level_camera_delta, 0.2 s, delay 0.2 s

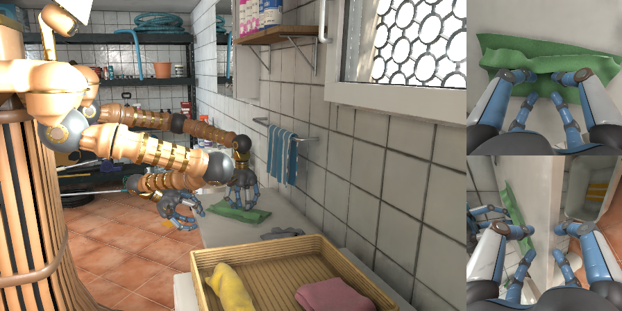R -163 600 1296, 78 59 21, -59 57 57, 62, tips 0 -41 178, 41 0 179, 0 41 179, -41 0 179. L 34 587 1368, 0 100 0, -95 0 -31, 48, tips 0 33 179, 34 0 179, -1 -34 179, -34 0 178. Base. Camera 611, 0 25 97, 100 1 0

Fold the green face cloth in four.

R500500500500500500499i498498500m500500500r500500500 L492503500500474500502t500502501i502500500m500499500r499500500 B500500500
